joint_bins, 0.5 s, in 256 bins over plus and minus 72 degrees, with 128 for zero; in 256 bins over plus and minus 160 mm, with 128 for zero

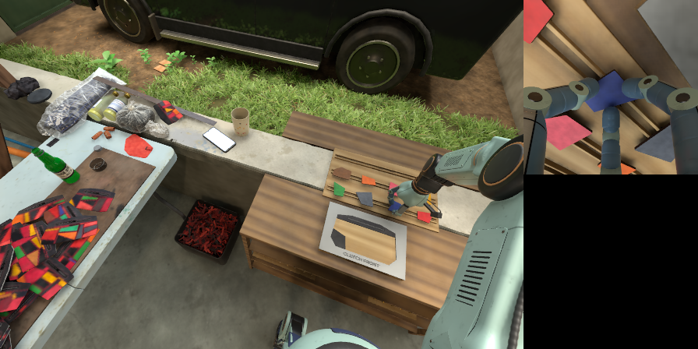R joints 7 59 81 1 34 -121, 563 -76 32, 1 0 -100, -37 93 0, 26, tips 0 -21 146, 18 10 146, -18 11 146. Torso joints 307. Base. Camera 33 239 808, 49 22 -84, 42 -91 0

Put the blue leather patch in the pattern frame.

128 126 130 128 128 128 19 128 128 128 127 128 128 129 127 128 128 128 128 128
